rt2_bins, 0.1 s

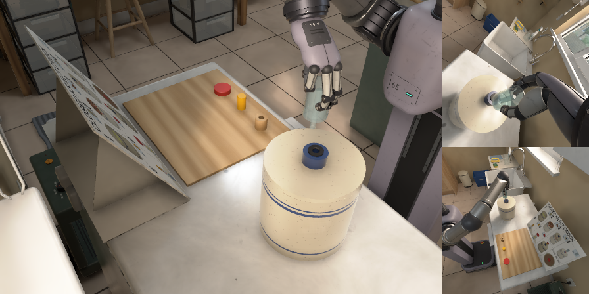R 482 96 296, -1 0 -100, 28 96 0, 33, tips 13 15 104, 20 61 105, 5 60 105, -9 35 47. Base. Camera 875 481 684, -36 -64 -68, -86 51 -2

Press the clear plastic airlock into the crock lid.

0 129 132 124 128 128 128 200 128 128 128 128 128 128 128 128 128 128 128 128 128 128 128
